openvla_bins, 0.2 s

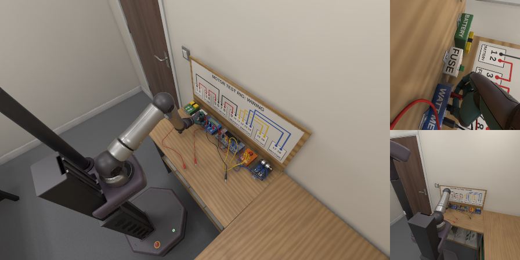R 84 -66 1289, 91 23 34, -1 -81 58, 0, tips 15 37 105, 18 58 108, 7 45 63, -10 43 56, -22 42 51. Base. Camera 1862, -7 -60 -80

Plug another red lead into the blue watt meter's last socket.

129 121 124 128 128 128 0 128 128 128 128 128 128 128 128 128 128 128 128 128 128 128 128 128 128
